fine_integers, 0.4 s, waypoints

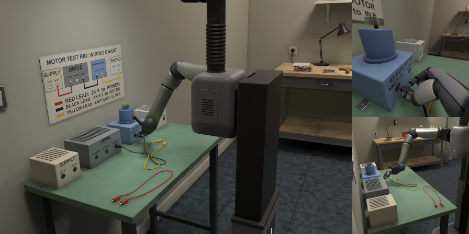R 599 -314 50, 73 1 -68, 1 -100 0, 1, tips 11 30 104, 13 50 105, 6 37 53, -9 36 47. Base. Camera -356 1033 660, 45 -84 -30, -88 -47 -3
59880,-31365,5024,-28743,-164,-12536,99,1133,3010,10376,1305,5010,10474,568,3728,5289,-868,3617,4739,0,0,0

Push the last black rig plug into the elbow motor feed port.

61575,-31149,5024,-28717,-127,-12735,0,1763,5562,9198,1804,2499,9174,562,3731,5283,-867,3621,4731,83,35,12
